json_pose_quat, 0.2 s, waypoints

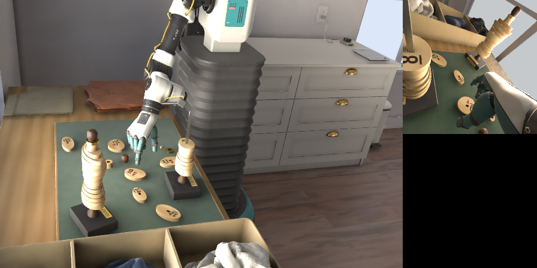R 510 -441 101, 7 8 -99, 70 -71 -1, 59, tips 15 -3 124, 15 97 126, 6 44 74, -10 40 66, -21 39 60. Base. Camera 1643 -705 822, -82 32 -47, 31 94 11
{"arm": {"position": [0.510, -0.441, 0.101], "rotation": [0.023, -0.924, -0.379, -0.046], "gripper": 0.059, "thumb": [0.015, -0.003, 0.124], "index": [0.015, 0.097, 0.126], "middle": [0.006, 0.044, 0.074], "ring": [-0.010, 0.040, 0.066], "little": [-0.021, 0.039, 0.060]}, "base": [0.000, 0.000, 0.000]}

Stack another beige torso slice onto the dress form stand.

{"arm": {"position": [0.495, -0.473, 0.073], "rotation": [0.004, -0.902, -0.431, -0.007], "thumb": [0.015, -0.004, 0.125], "index": [0.015, 0.098, 0.126], "ring": [-0.010, 0.040, 0.065]}}
